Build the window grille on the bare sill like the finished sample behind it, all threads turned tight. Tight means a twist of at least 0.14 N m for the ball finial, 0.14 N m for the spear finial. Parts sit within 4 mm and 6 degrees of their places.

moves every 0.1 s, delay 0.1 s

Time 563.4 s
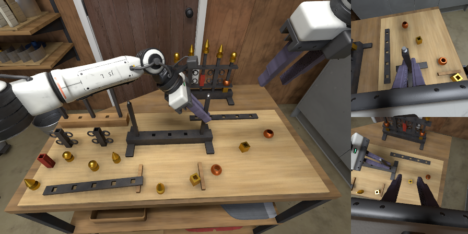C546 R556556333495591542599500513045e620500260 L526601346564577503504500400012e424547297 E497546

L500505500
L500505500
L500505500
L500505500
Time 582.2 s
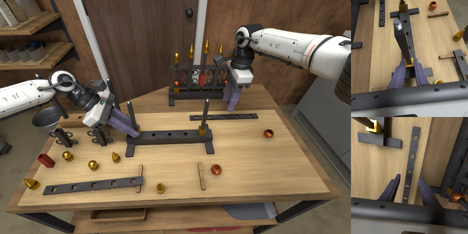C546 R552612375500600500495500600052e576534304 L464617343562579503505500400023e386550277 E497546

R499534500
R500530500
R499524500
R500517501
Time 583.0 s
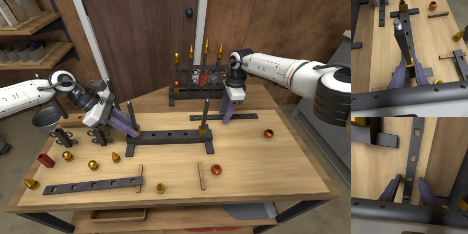C546 R551630375500600500496500600052e572545305 L464617343562579503505500400023e386550277 E497546

R500499500500500500460
R500500500500500500460
hold
R500500500500500500465
R500500500
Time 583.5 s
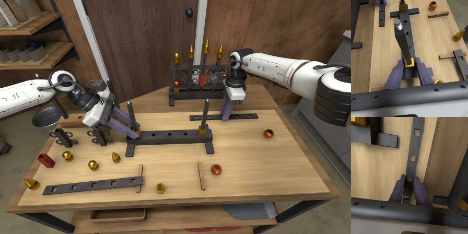C546 R552630375500600500496500600026e572545305 L464617343562579503505500400036e386550277 E497546

hold
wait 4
R500484500 L491488499
R500468500 L481476499
R500456501 L474470500500497500500
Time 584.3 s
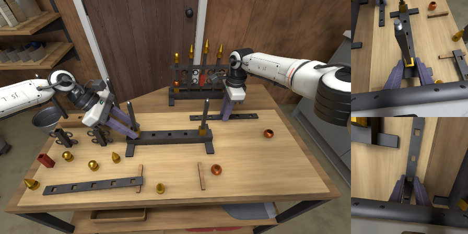C546 R551628374500600500496500600026e573543304 L463615343562579502505500400036e385549276 E497546

R499454499 L470472502500492499503
R498454499 L463477506500484499500
R496455498e501473498 L458484508500476500500
R488457494 L456489511501472500500
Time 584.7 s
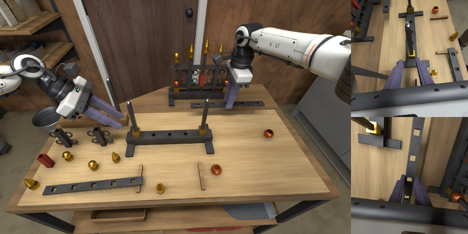C546 R551609374500600500496500600026e576533304 L449603344561578511518500402036e377544268 E497546

R478460489 L456492511501470499500
R468467483 L456494511501469499500
R461472480 L456494511501469500500
R457475478 L456493511500470500500
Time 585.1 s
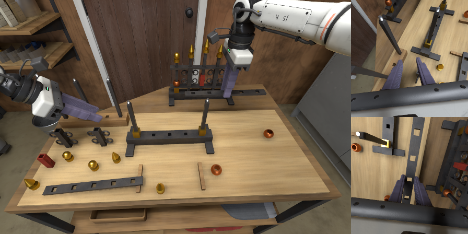C546 R542593370500600500496500600026e576523303 L430600349551578537558501419039e369541254 E497546

R457476478 L455494510500470499500
R457477477 L455494509501469499500e493493483
R457476477 L454493509501469500500e496493487
R457476478500499500500 L454493509500469500500
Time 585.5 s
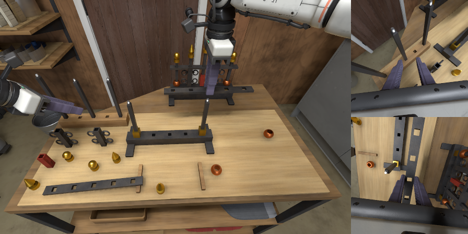C546 R522582359500600500496500600026e570514302 L408596354526577558591501458039e365538243 E497546

R457476478 L455494507500470499500
R457476478 L461495506501474500500
R458478478 L470495504501480500500
R464488481 L484497502500488500500
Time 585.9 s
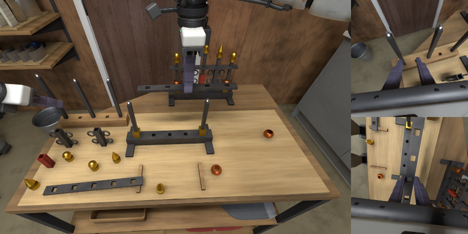C546 R505573351500600500495500600026e562510301 L392594356504577564600500494039e364538242 E497546

R472500486
R485513492 L500500501
R495520497 L500500500
R500514500
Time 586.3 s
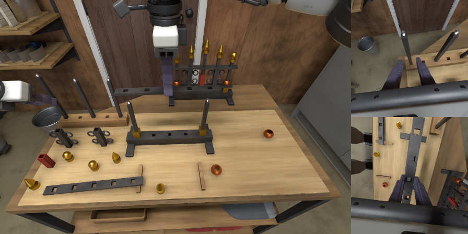C546 R493573344500600500495500600026e554509301 L388594357497577564600500505039e365538243 E497546

hold
hold
hold
hold
R501502500500500501500
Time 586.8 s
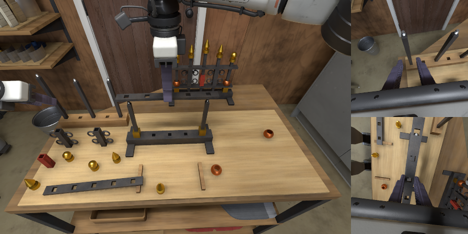C546 R493577344500600500495500600026e555511301 L388594357497577564600500505039e364538243 E497546

R502506500
R502509500
R501510500
R500510500
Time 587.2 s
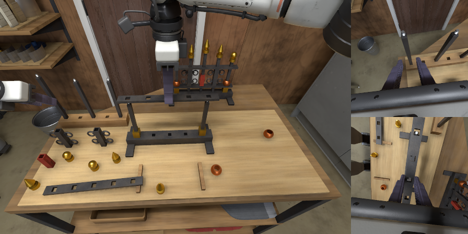C546 R493579344499600500495500600026e556512302 L388594357497577564600500504039e364538243 E497546

R500512500
R500518500e502505501
R500526500e501510503
R500531500e502513503
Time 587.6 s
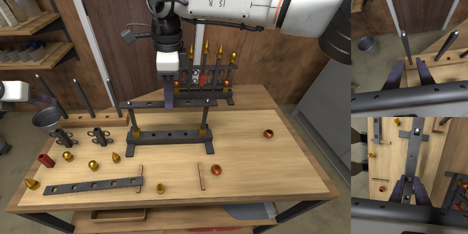C546 R494588344499600500495500600026e557516303 L388594357497577564600500505039e364538243 E497546

R500533500e501514503
R501533499500499500500
R500532499
R500530500
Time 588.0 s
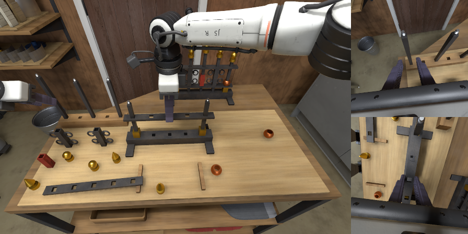C546 R494601344499600500495500600026e557521304 L388593357497577564600500505039e364538243 E497546

R500526500
R500518500
R500510500
R500503500
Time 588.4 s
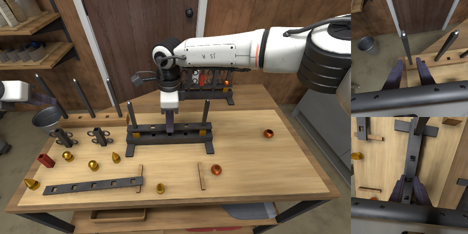C546 R493613344499600500495500600026e556528305 L388593357497577564600500505039e364538243 E497546

R500500500
hold
hold
L500511508
L500522517
